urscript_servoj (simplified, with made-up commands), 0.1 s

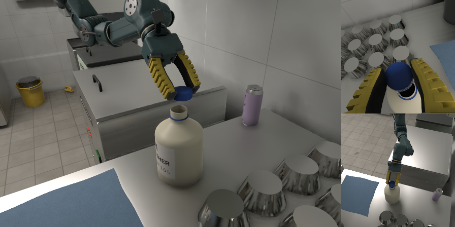R joints -27 -22 53 78 -20 -61 -155, 503 115 236, 78 6 -62, 8 -100 0, 39. Torso joints 453. Base. Camera 903 -94 439, -79 36 -49, 43 90 -3
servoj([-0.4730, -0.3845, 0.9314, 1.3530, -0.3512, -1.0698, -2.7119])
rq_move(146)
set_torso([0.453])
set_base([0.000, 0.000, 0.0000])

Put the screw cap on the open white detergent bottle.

servoj([-0.4769, -0.4142, 0.9058, 1.3617, -0.3631, -1.0273, -2.6897])
rq_move(243)
